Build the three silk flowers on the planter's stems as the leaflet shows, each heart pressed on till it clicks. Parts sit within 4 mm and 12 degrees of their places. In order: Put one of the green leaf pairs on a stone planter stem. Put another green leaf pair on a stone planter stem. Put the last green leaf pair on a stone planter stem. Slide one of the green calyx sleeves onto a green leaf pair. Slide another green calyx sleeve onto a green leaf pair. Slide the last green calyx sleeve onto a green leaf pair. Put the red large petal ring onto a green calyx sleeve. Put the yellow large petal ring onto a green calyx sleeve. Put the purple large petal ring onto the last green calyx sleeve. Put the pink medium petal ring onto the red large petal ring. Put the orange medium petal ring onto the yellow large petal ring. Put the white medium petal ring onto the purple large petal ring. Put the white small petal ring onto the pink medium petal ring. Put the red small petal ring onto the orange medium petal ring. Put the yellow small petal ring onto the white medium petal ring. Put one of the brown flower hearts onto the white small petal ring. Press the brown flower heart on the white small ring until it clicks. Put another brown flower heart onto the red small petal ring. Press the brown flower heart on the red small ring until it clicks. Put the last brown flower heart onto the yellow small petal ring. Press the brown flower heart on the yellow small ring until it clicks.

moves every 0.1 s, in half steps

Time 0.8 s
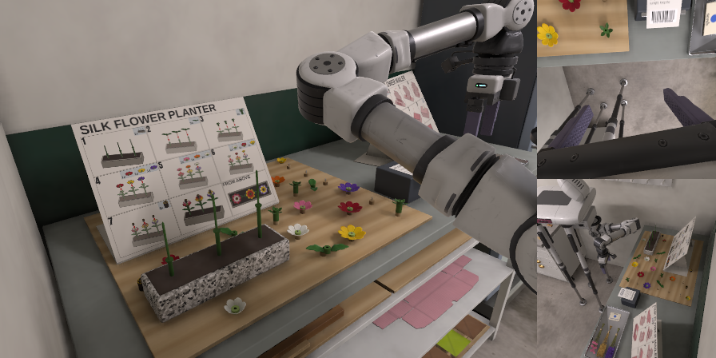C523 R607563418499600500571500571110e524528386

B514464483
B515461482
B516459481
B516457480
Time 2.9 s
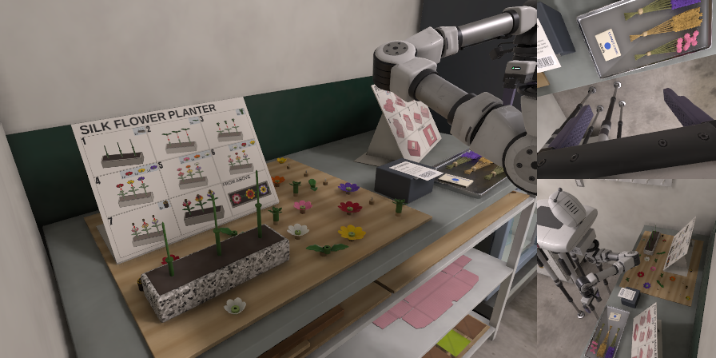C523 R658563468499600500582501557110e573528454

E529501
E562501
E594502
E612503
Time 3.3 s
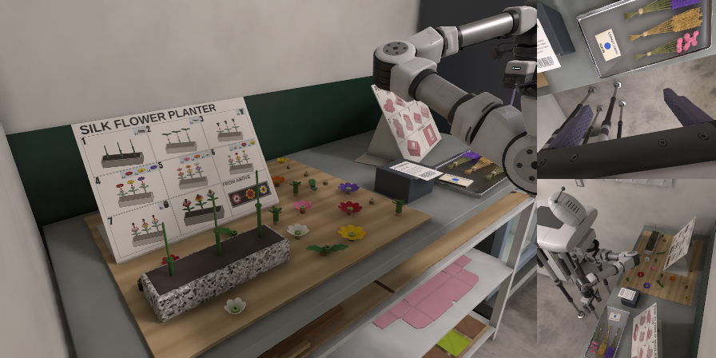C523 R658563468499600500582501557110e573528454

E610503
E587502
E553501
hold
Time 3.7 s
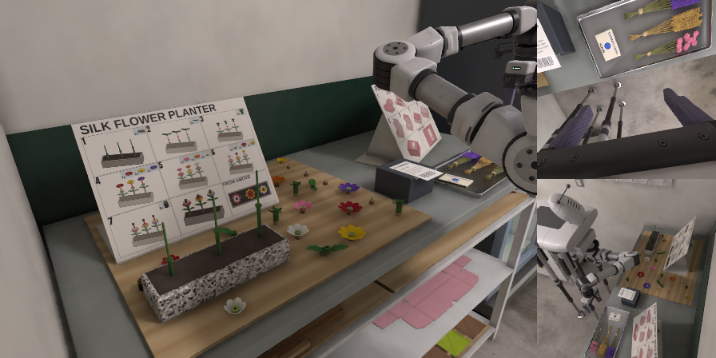C523 R658563468499600500582501557110e573528454

hold
hold
hold
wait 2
R476504492500500500460
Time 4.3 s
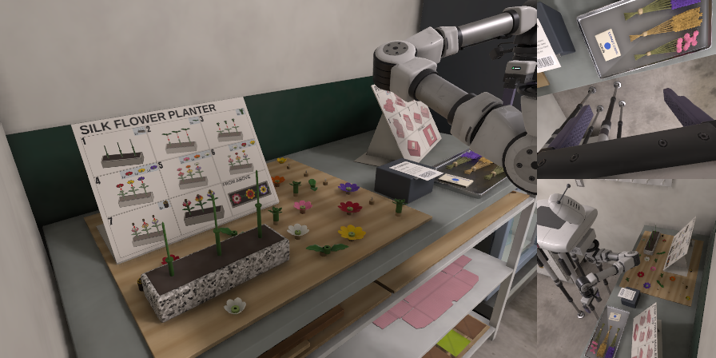C523 R658563468499600500582501557110e573528454

R450510485500498500460
R421516478500496500460e420494445
R402520472497494499500e405494425
R393522467497492499500e402510418
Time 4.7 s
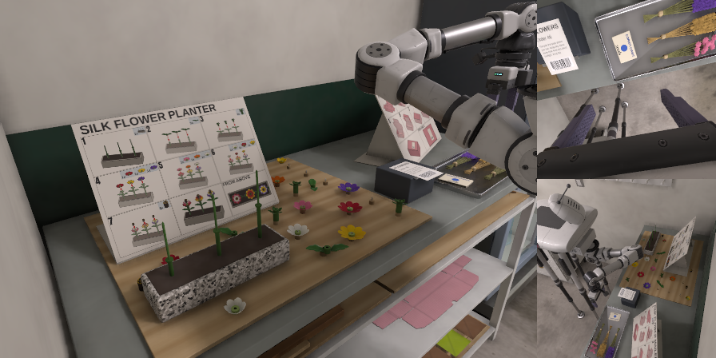C523 R643566464500600500580500559095e558528444

R394522469497490499460e407506406
R394520469497490499460e414506398
R393520467498490501460e422518396
R394522469498490501472e432508384
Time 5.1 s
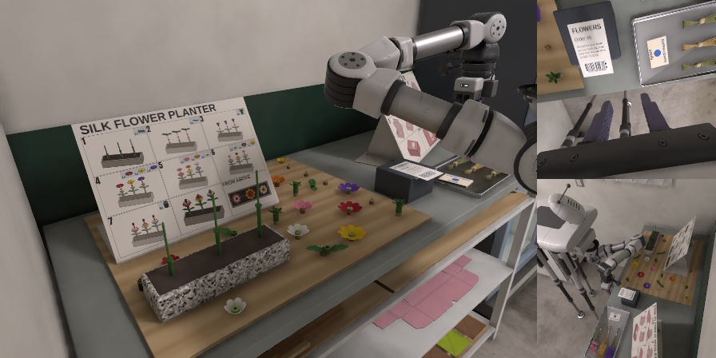C523 R620570457501600499576500565037e539531423

R394522469497490499500e440514380
R394520469497490499500e449514375
R394520469497490499500e461510372
R394522469497490499500e475500369
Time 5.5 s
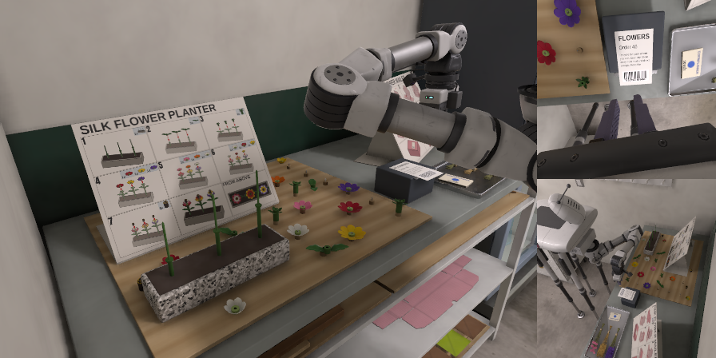C523 R598575451502600497571500570023e528534396

R394522469497488499500e486502372
R394520469500488500500e492518385
R392520470500488500500e501516392
R392520470497490499500e510500398
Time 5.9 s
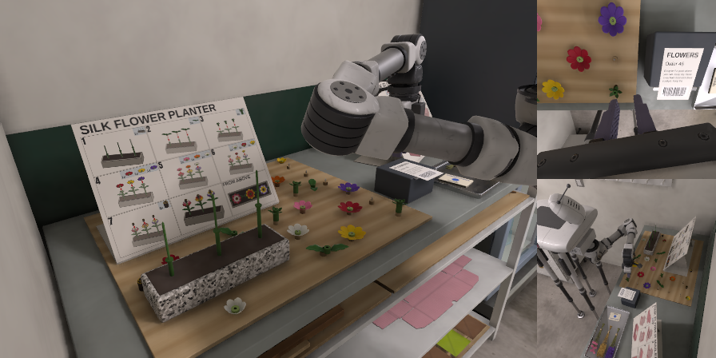C523 R575579444504600497565500576023e526536371

R394520469497490499500e511510409
R394522469500488500500e513520426
R395522471500488500500e520498429
R394520469497488499500e521492440
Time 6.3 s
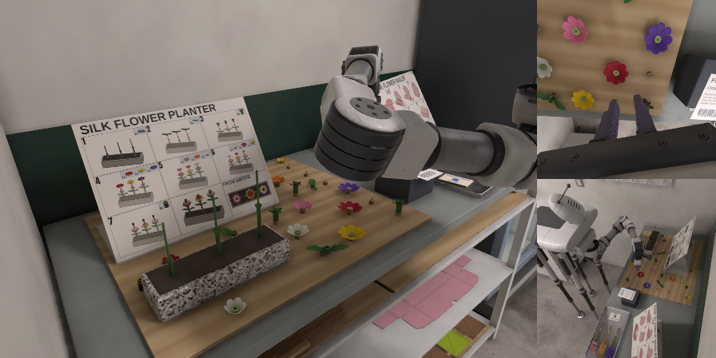C523 R553584438505600496558500581023e529538353

R394520469497490499500e516506452
R394522469499490498500
R392520470500490500500
R394520469500490500500
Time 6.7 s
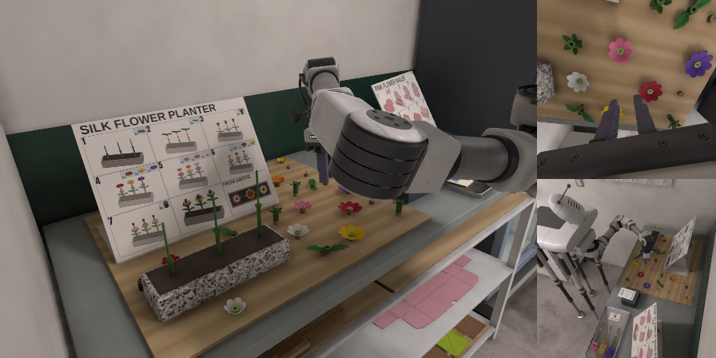C523 R530588431507600495552500585023e531541344

R395520471500490500500
R395522471497490499500
R394522469498490501500
R395524471500490500500
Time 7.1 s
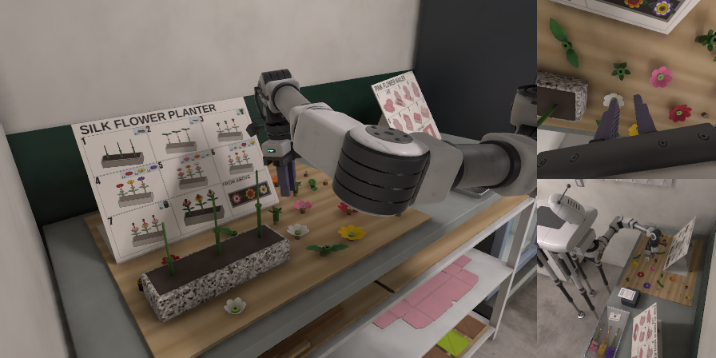C523 R510592425509599495547500588023e531545342

R395528471500492500500
R396532473500494500500
R402536476500494500500
R426538482
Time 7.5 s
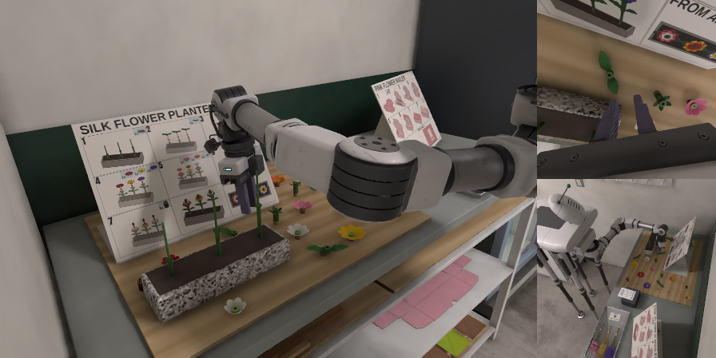C523 R486600418511599495541500591023e530549346

R454536490
R479522498
hold
hold
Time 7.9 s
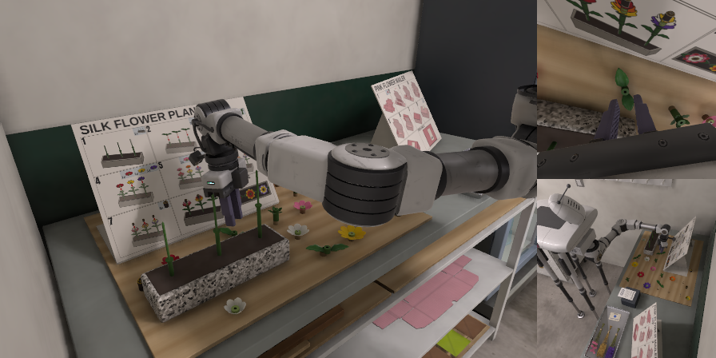C523 R480605416510599495541500591023e529551348

hold
R498518501
R496534502
R496544502
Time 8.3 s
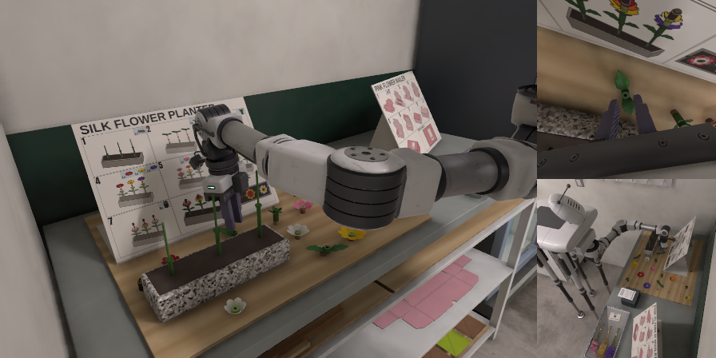C523 R479608417510599495541500591023e528553348

R498538501
R500524500
hold
hold
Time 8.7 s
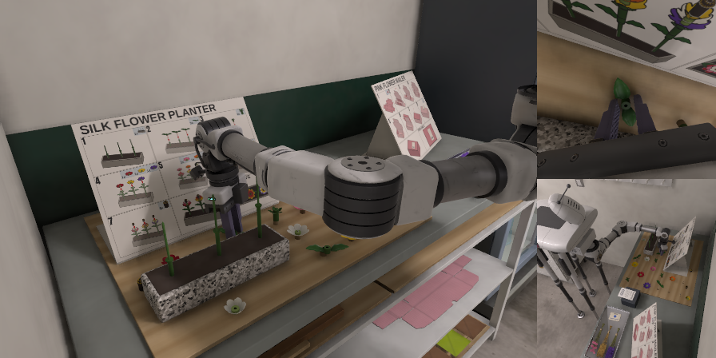C523 R479614417510599495541500591023e528556348

R500500500499500503497
hold
R500500500500500500500
R500498500500500500497
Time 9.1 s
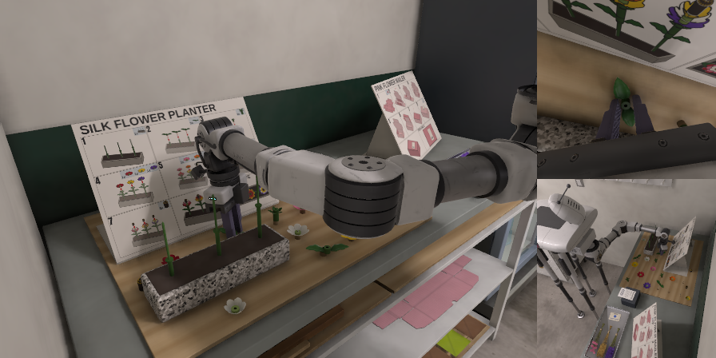C523 R479614417509599495541501591020e528555347

hold
R500500500500500500497
hold
R500500500500500500497
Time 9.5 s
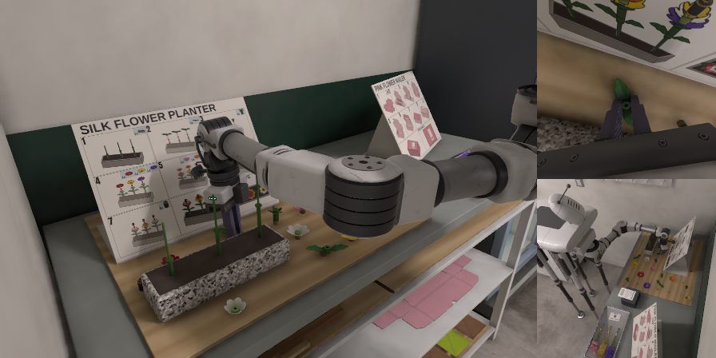C523 R479614417509599495541501591015e528555347

hold
R500500500500500500497
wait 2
R502498499
R502492499
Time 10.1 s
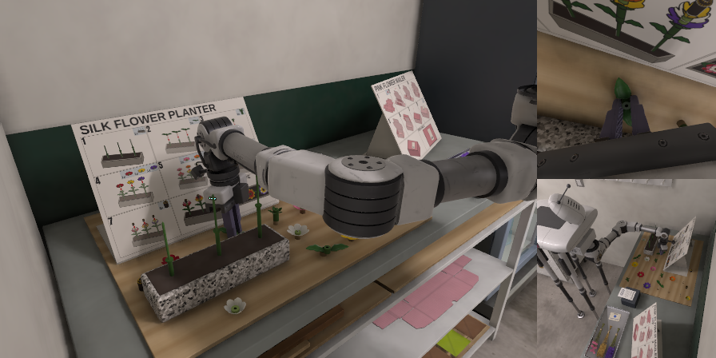C523 R479614417509599495541501591014e528555347

R500480500500498500500
R498456496500490500500
R495434489500480500500
R491422478500472500500
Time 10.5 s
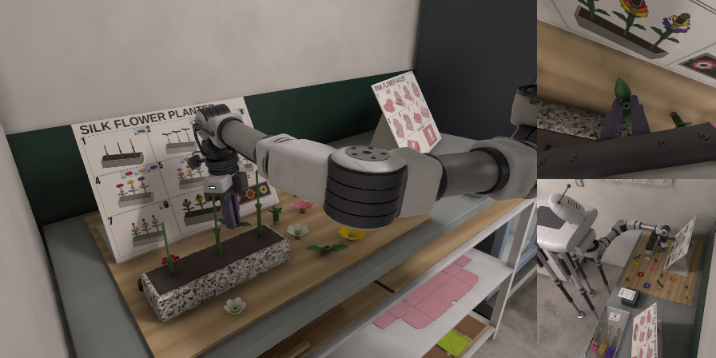C523 R479605416509599496534501594014e529551347

R486422469501466497500
R482430460501464497500
R478440453500464500500
R478448448500464500500e513464482
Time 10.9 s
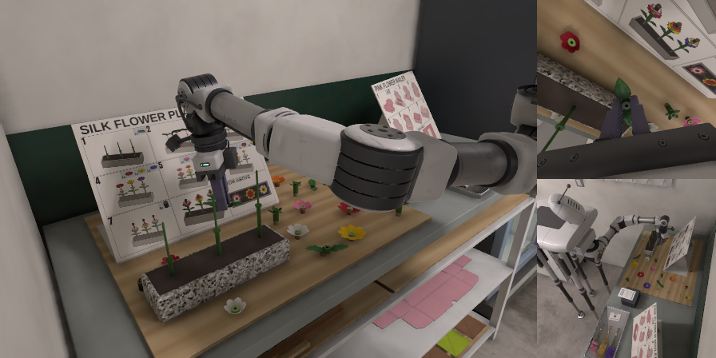C523 R475590408510599499509500600014e531544344

R478454448500464500500e518452482
R474460446500464500500e517458485
R473464444500464500500
R473468439500464500500
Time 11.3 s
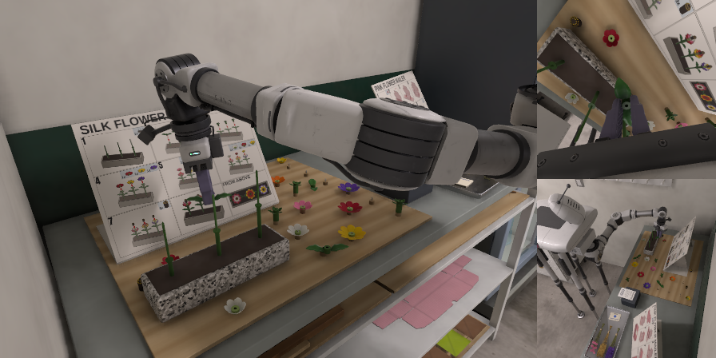C523 R470581396510599502482500598014e534536340

R472468438500464500500
R469468435498464501500
R467470431498464501500
R466472425500464500500
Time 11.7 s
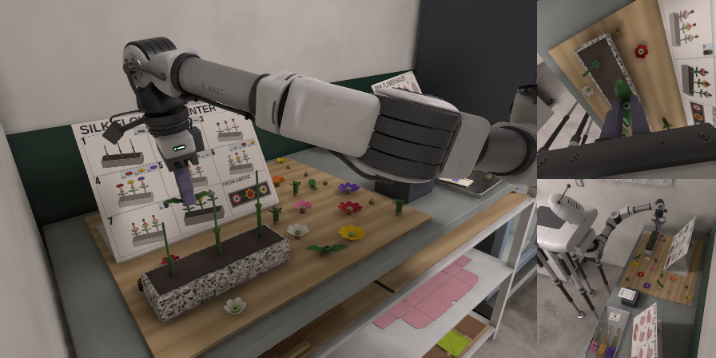C523 R463574382509599504456501590014e536533338

R465478423500468500500
R472494438500478500500
R482510460
R492512480
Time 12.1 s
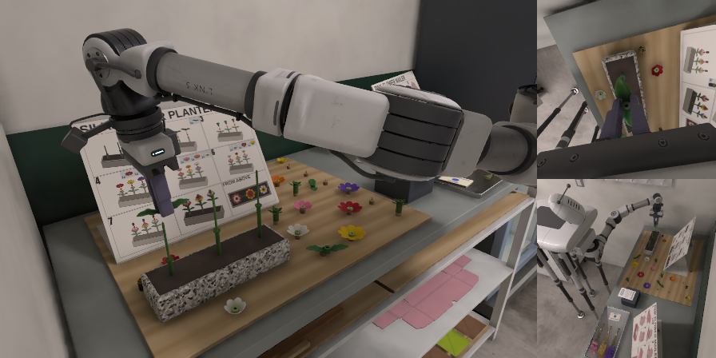C523 R458572370509599506442500582014e536533338

hold
R500500500
hold
hold
R500502500
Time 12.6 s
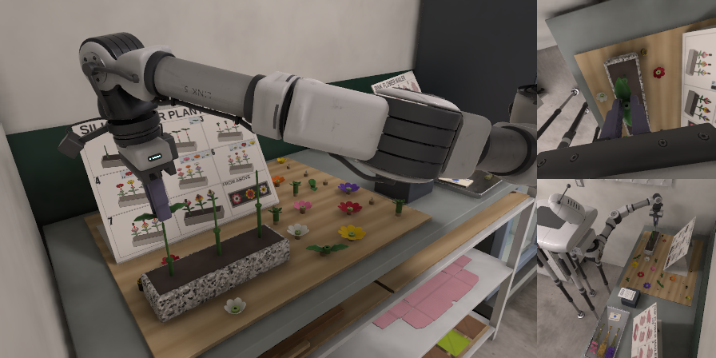C523 R457573369509599505442501582014e536533338

R500504500
R499508498500498500500
R499510498
R500512500
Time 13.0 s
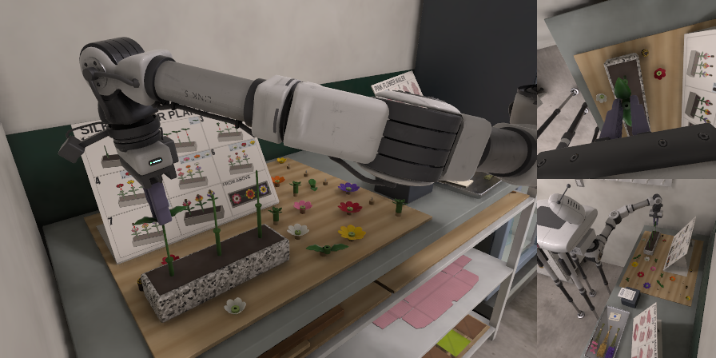C523 R457575368509599506442501581014e536534338

R500510500
R500506500
hold
hold
R501522502
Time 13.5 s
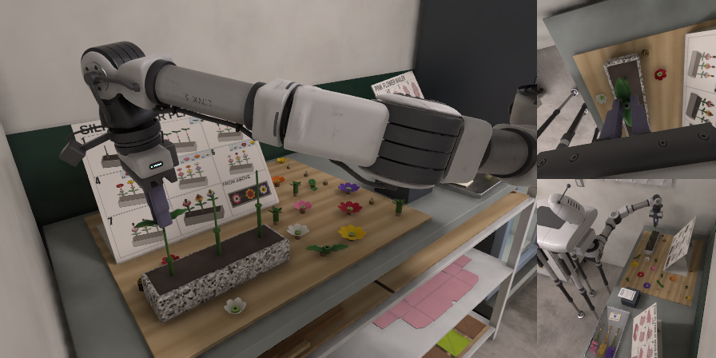C523 R457576368508599505442501581014e536534337

R501542502
R501554502
R501556502
R500554500
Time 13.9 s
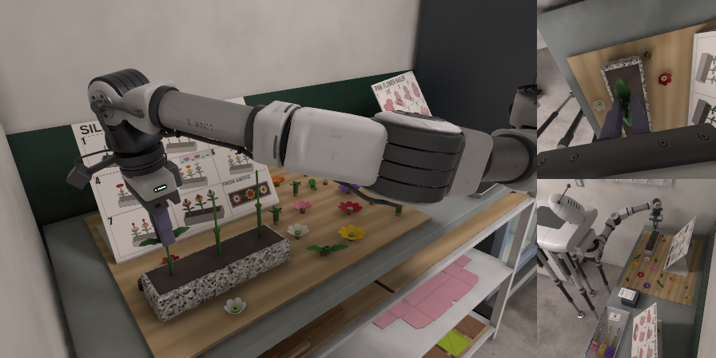C523 R457586368508600505442501581014e536539335

R498546501500500500509
R500528500
R501510502
hold
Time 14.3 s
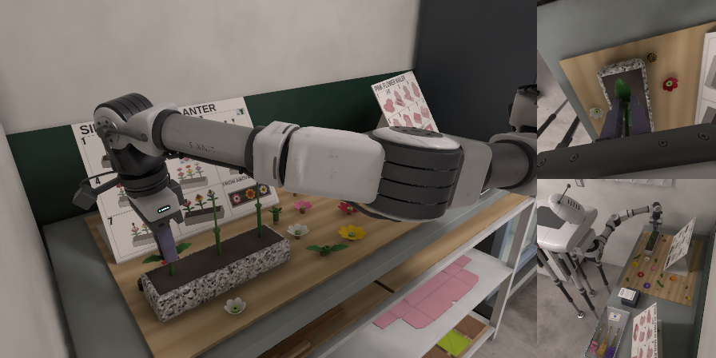C523 R457592368508600505442501581019e536542334

hold
hold
R500496500
R500474500
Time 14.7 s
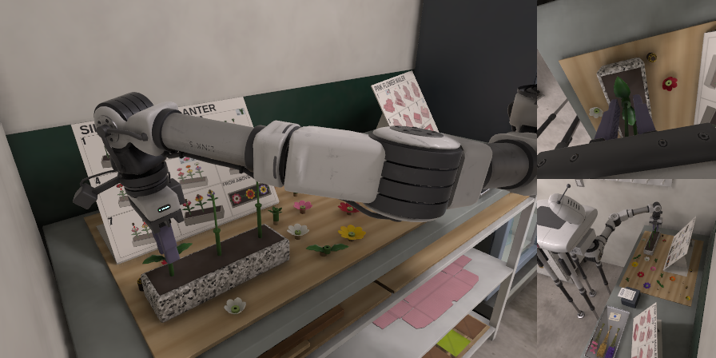C523 R457592369508599505442501581023e536542334

R500448500
R500420500
R504408500500502500500
R526426498500504500500
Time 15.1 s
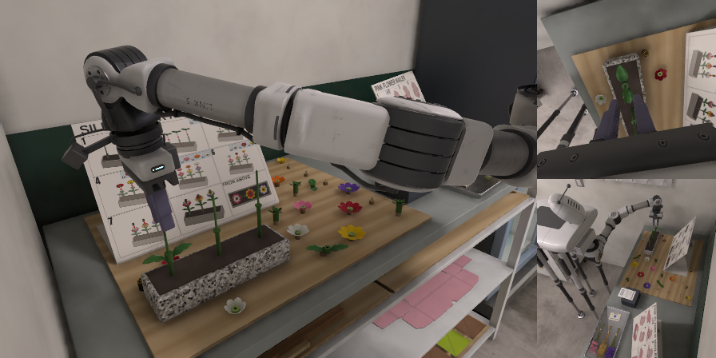C523 R457577369508600505442500581023e537535337

R551460494498508501500
R575492493499514503500
R594514494499518503500
R598528494498520501500
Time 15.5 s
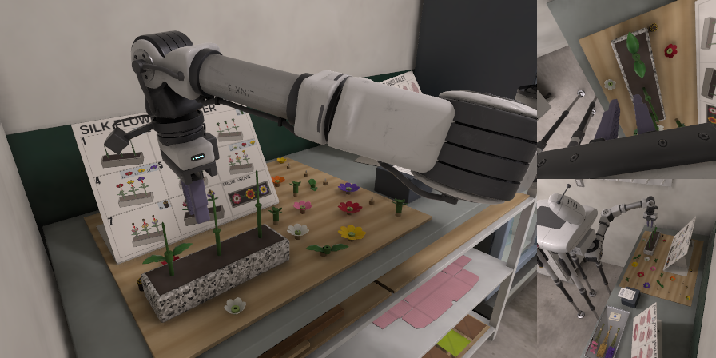C523 R475574367507600503451500587023e546532324

R595532496498522501500
R595534505499524503500e557504444
R598538515499524503500
R597540527499526503500
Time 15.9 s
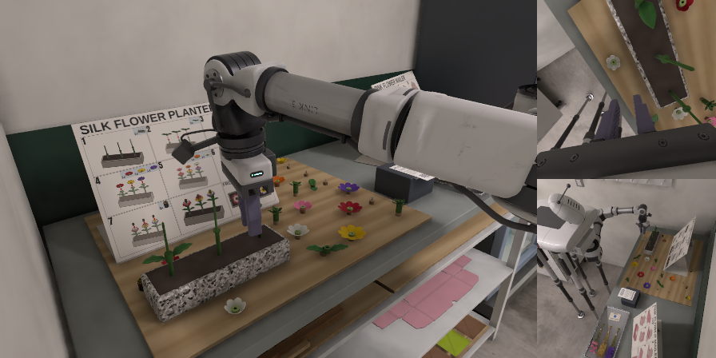C523 R495581369504600501467501594023e559533311

R592540538499526503500
R586538550499526503500
R579536558499524503500
R571536564501522502500
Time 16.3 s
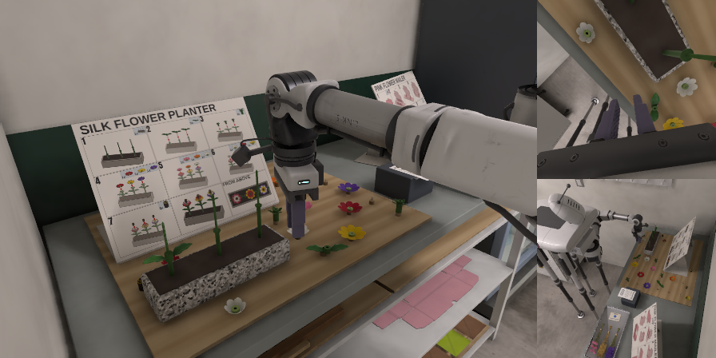C523 R512589380502600499485501599023e564536306

R565538565501522502500
R563544566501520502500
R562548563501518502500
R546548546500512500500
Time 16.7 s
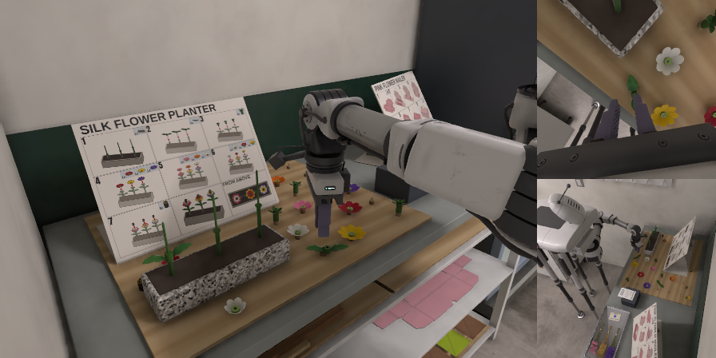C523 R526598393500600500499500600023e559539308

R527542527
R511526512
hold
hold
hold
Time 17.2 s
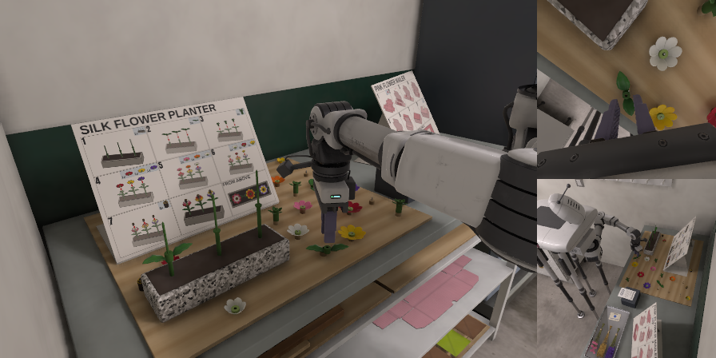C523 R528603395500600500500500600023e557541310

hold
hold
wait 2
R500516500
R500532500
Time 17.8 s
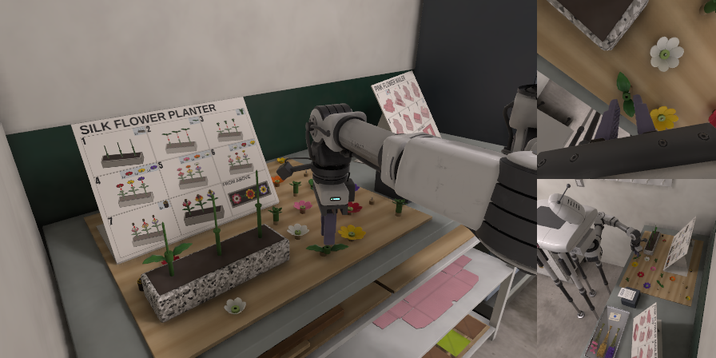C523 R528605395500600500500500600023e557542310

R500540500
R500536500
R500522500
R500508500
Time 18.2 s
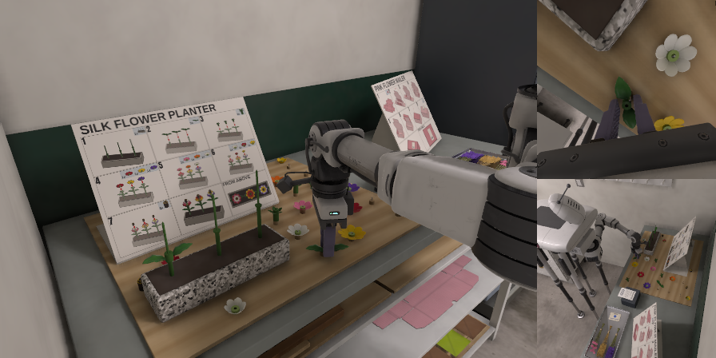C523 R528611395500600500500500600023e556545310

hold
R500500500500500500497
hold
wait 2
R500500500500500500497
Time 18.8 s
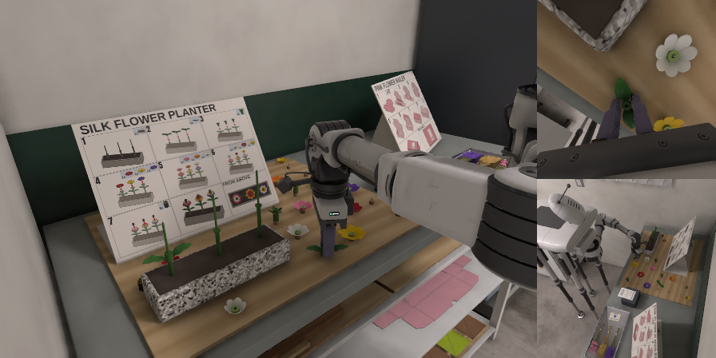C523 R528611395500600500500500600020e556545310

hold
R501500502500500500497
hold
R502500499500500500497
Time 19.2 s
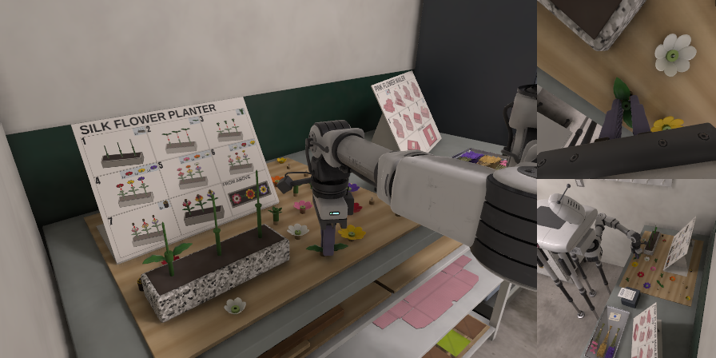C523 R528611395500600500500500600015e556545310

hold
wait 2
R499498498
R499484498
R496466497
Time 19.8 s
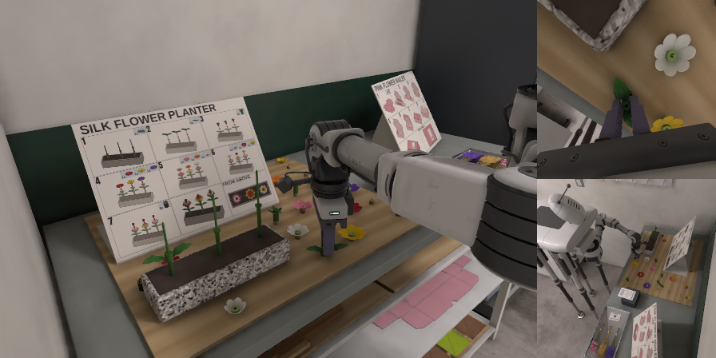C523 R528610395501600500500500600015e556545310

R486446494501494502500
R470436490501488502500
R451430487500482500500
R436426486500478500500
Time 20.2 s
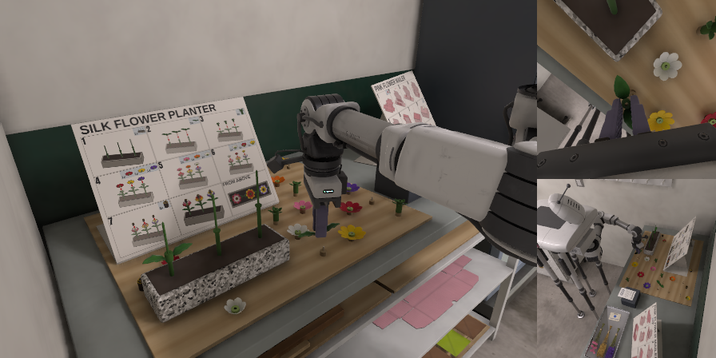C523 R522597393500600500492500600014e557539310

R428428483500474500500
R427430481500472500500
R430436482500472500500
R433440483500472500500
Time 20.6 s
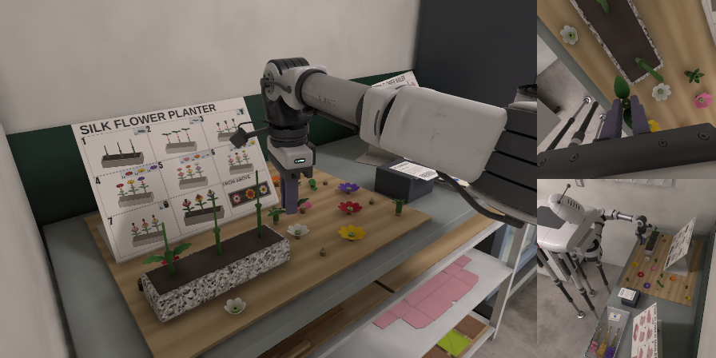C523 R507583390500600500472500596014e555532314

R433442483500474500500
R430444482498474501500
R425444480498474501500
R421446478500474500500
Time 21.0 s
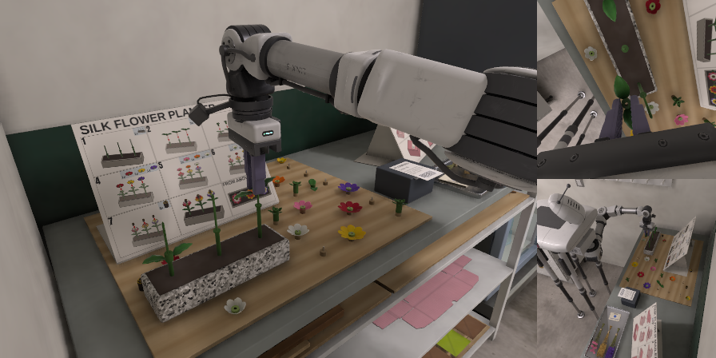C523 R492570386500600499454501589014e551526320

R421458478500478500500
R427478481501482502500
R447506489499488503500
R471526492
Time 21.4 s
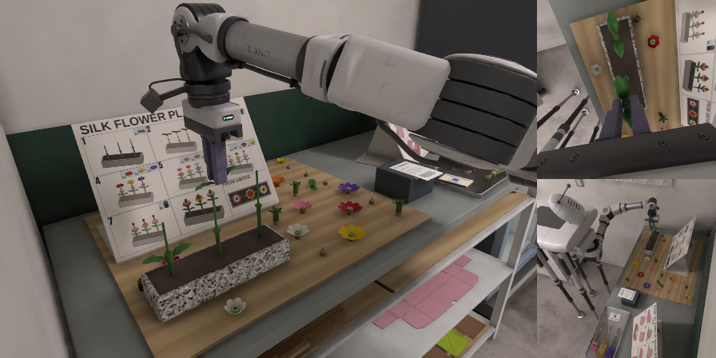C523 R477565382500600500442500582014e546525327

R488522495
R497510499
R501502502500500500500
hold
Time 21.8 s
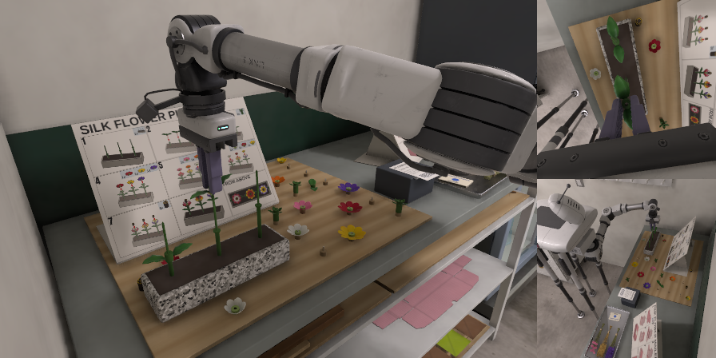C523 R476568382500600499442501581014e545526327

R500500500
R499500498497502508500
R499500498495504516500
R499498498490506521500
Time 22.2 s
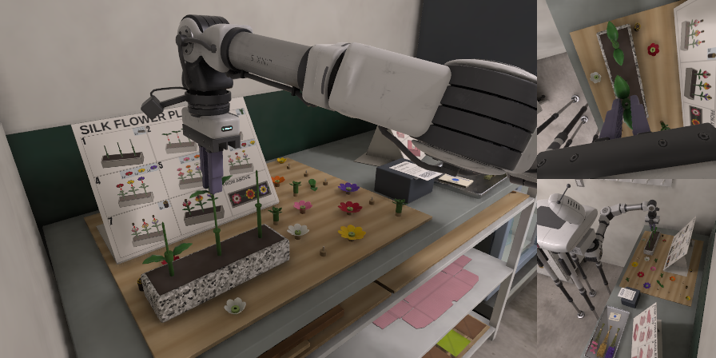C523 R475568381495600498443499582014e547526326

R498498501490508523500
R498500501491508522500
R499500498494506519500
R499498498497504511500e506504490
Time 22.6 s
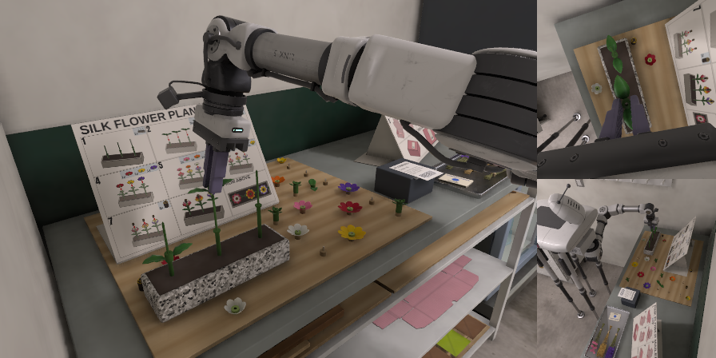C523 R475568381478597492448495585014e551524323

hold
hold
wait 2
R501502502
R501504502
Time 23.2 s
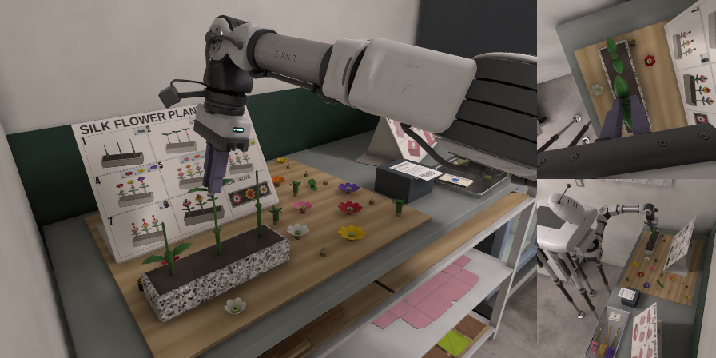C523 R475568381477597492449495586014e551524322

R500508500
R500510500
R500512500
R500510500
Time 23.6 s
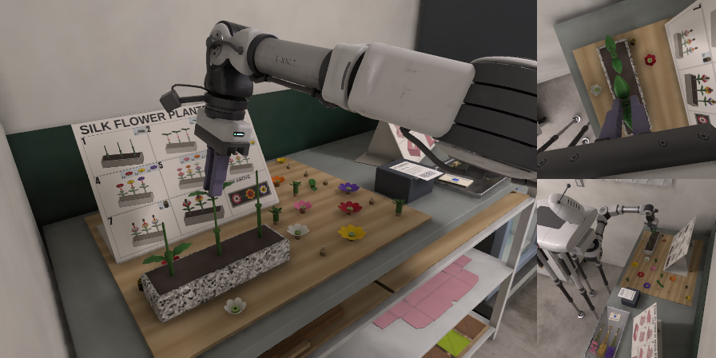C523 R475570382477597492449495586014e551525322

R500506500
R500502500
hold
hold
R500520500
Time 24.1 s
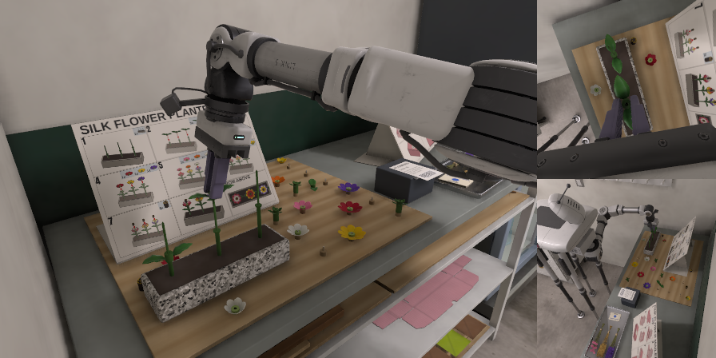C523 R475571382477597492449495586014e551526322

R500540500
R500554500
R500556500
R500552500
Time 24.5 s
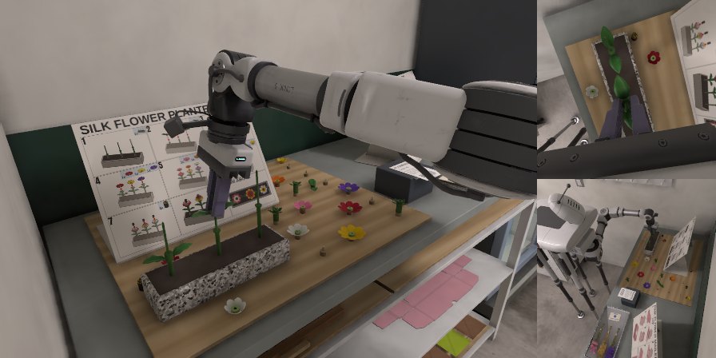C523 R475581382477597492449495586014e550530320

R500544500500500500509
R500528500
hold
hold
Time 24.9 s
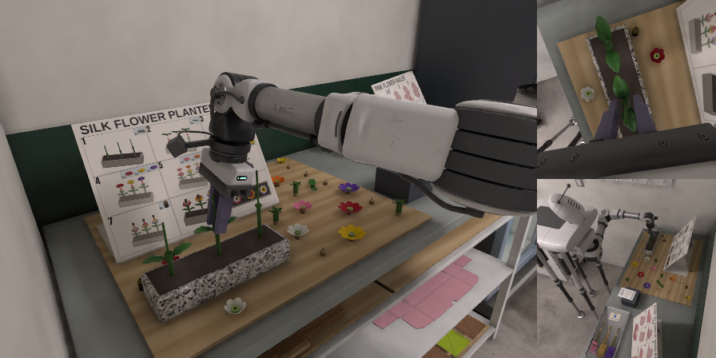C523 R475587382477597492449495586023e549533319

R500494500
R500474500
R500446500
R500418500
